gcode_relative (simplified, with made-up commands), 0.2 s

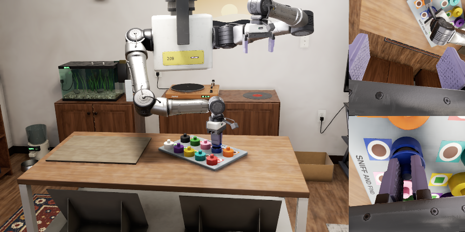R 355 125 72, 0 0 -100, 81 -59 0, 15. L 448 280 502, 0 0 -100, 0 -100 0, 94. Base. Camera 1953 -140 705, -95 4 -30, 6 100 -3

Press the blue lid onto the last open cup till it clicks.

T1 G91 G1 X-0.5 Y0.0 Z-5.6 A0.0 B0.0 C0.0 S7.7
